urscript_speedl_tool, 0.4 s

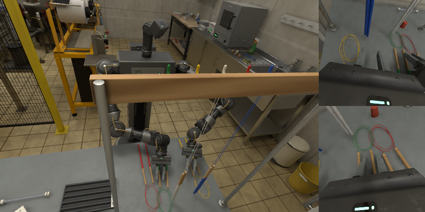R 112 890 443, 2 63 -78, -100 0 -3, 25. L 284 844 477, -7 56 -83, -100 0 8, 30. Base. Camera 922, 8 63 77, 99 -12 0

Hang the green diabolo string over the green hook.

speedl(in_tool([-0.019, -0.003, 0.015, 0.01, -0.03, -0.01]), a=5) # right
rq_move(196) # right
speedl(in_tool([0.000, 0.000, 0.000, 0.00, 0.00, 0.00]), a=5) # left
rq_move(184) # left
set_base([0.000, 0.000, 0.000])
